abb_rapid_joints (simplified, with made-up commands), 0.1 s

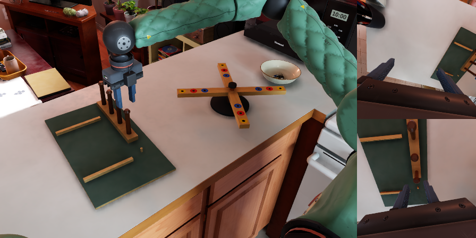R joints 116 18 -104 94 -66 83 73, 743 94 1073, 0 -1 -100, -1 -100 1, 37. L joints 132 52 -117 76 112 -103 20, 826 524 1243, 0 0 -100, 0 -100 0, 110. Torso joints 557. Camera 44 547 1655, 56 -55 -62, -69 -73 2
T_ROB_R: MoveAbsJ [116.4,17.7,-104.0,94.5,-65.9,83.1,72.7], v10, fine, tool0;
T_ROB_R: g_MoveTo 37.1;
T_ROB_L: MoveAbsJ [132.1,52.3,-117.2,75.6,111.7,-103.0,19.8], v10, fine, tool0;
T_ROB_L: g_MoveTo 110.0;
Set_torso [556.8];

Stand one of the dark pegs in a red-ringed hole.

T_ROB_R: MoveAbsJ [116.3,17.7,-104.1,94.7,-66.1,82.9,72.8], v10, fine, tool0;
